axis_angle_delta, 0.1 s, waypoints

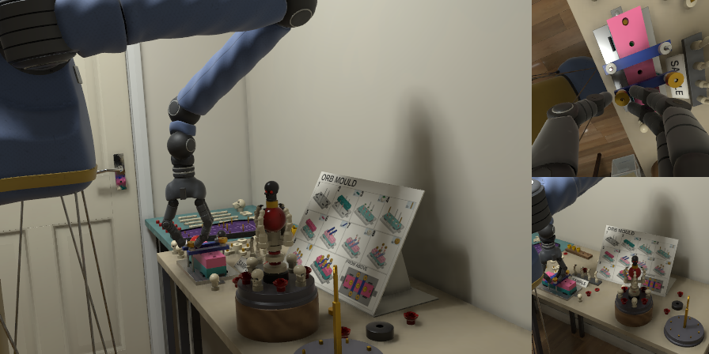R 419 57 107, 1 -1 -100, 92 -40 2, 26, tips 0 -25 177, 15 24 178, -15 23 178. Base. Camera 53 -1442 505, 37 92 -15, 92 -38 -5

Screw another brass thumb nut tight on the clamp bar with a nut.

position: 0.0 -0.1 -0.1; rotation: 0.01 0.00 1.00 36.4; gripper: 1.6; thumb: 0.0 0.5 0.0; index: 0.0 -0.4 0.0; middle: 0.0 -0.4 0.0
